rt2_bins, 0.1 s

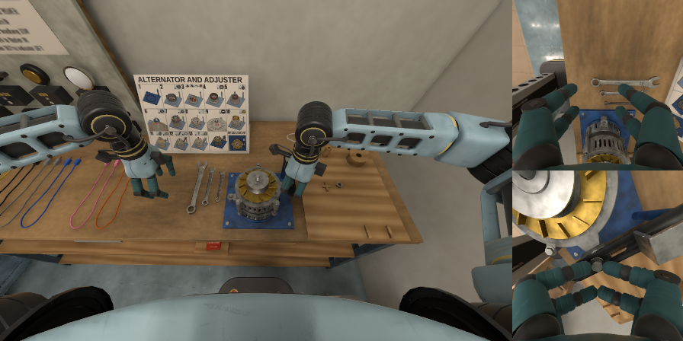R 390 -116 132, -1 -3 -100, 86 -51 1, 12, tips 19 -14 109, 19 13 109, -19 7 109, -19 -8 110. L 379 259 163, 0 0 -100, 100 0 0, 55, tips 19 35 132, 19 -36 131, -19 -35 131, -19 35 131. Base. Head 0 54. Camera 126 1 578, 58 0 -81, 0 -100 0

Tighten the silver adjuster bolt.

0 127 129 128 127 128 109 255 128 133 124 128 121 122 128 123 123 128 133 123 128 128 128 128 128 128 130 128 128 128 128 128 128 128 128 128 128 128 128 128 128 128 128 128
